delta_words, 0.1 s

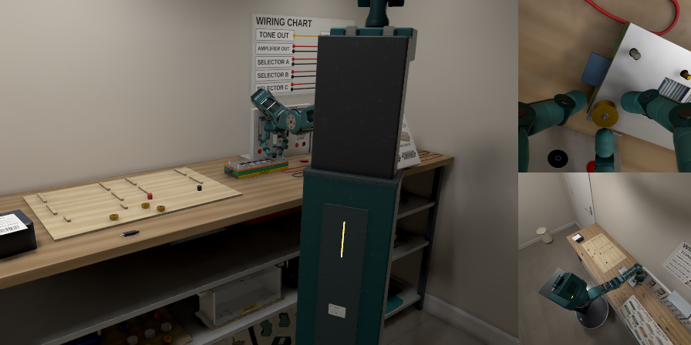R 71 446 1745, 0 100 0, -86 0 -51, 36, tips 0 -28 154, 22 13 153, -22 13 153. Base. Camera 503, 1 29 96, 100 -2 0

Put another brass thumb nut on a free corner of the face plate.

R up 1 tipaway 0 close 4t500503500i499500500m501500500 B500500500
